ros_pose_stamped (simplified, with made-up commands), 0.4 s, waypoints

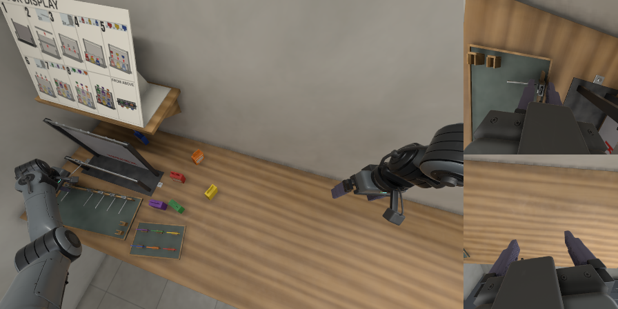R 391 -349 306, 0 0 -100, 0 -100 0, 94. L 425 769 48, 4 24 -97, 99 -14 0, 26. Head 4 62. Camera 224 4 826, 47 3 -88, 7 -100 0
right_pose: {position: {x: 0.3912, y: -0.3486, z: 0.3063}, orientation: {x: 1.000, y: 0.000, z: 0.000, w: 0.000}}
right_gripper: {position: 0.0940}
left_pose: {position: {x: 0.4249, y: 0.7689, z: 0.0484}, orientation: {x: -0.749, y: -0.651, z: -0.093, w: 0.078}}
left_gripper: {position: 0.0260}
head: {pan: 0.068, tilt: 1.081}

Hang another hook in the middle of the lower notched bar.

right_pose: {position: {x: 0.3912, y: -0.3488, z: 0.3063}, orientation: {x: 1.000, y: -0.001, z: 0.000, w: 0.000}}
left_pose: {position: {x: 0.4250, y: 0.7681, z: 0.0486}, orientation: {x: -0.749, y: -0.651, z: -0.093, w: 0.078}}
left_gripper: {position: 0.0000}
